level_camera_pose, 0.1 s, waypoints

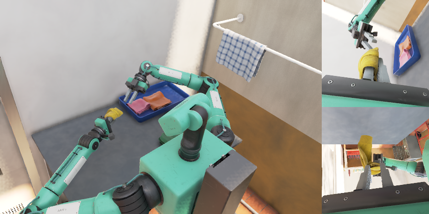R -102 820 1098, -39 58 -71, 88 1 -48, 22. L -157 849 1003, 47 -12 87, 20 98 2, 8. Base. Camera 1100, 5 61 79, 100 -9 0
R474705525461558429588501452022 L461712501547488587520598502008 B500500500

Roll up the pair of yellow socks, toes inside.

R475705525 L460712501547495588497600507007
